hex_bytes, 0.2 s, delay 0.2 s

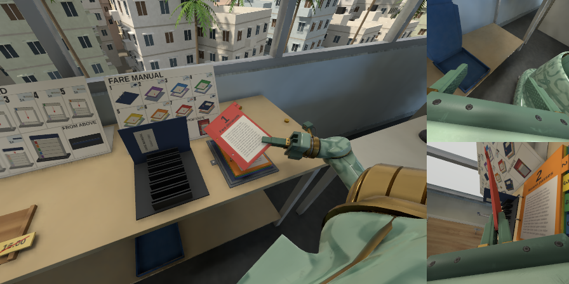R 175 376 404, -96 5 28, 17 87 46, 5. L -355 687 -22, 55 48 68, 78 -1 -62, 110. Base. Head -37 43. Camera 1303, 0 69 73, 100 0 0

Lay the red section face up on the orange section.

7B78957E378D9699EEFFF800800800800800800000800800800800800
